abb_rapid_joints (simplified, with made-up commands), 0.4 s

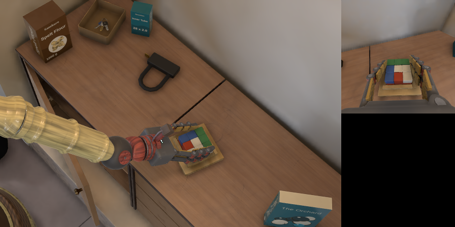R joints 17 9 87 40 128 23 39, 822 -148 66, 87 6 -49, 7 -100 -1, 73. Torso joints 33. Base. Camera 472 -667 1305, 22 44 -87, 92 -38 4
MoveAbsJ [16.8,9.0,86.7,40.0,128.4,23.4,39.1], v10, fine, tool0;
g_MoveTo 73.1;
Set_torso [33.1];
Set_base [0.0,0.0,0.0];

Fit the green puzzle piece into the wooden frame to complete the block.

MoveAbsJ [16.8,9.1,86.7,40.0,128.3,23.4,39.1], v10, fine, tool0;
g_MoveTo 84.2;
Set_base [-0.2,0.1,0.0];
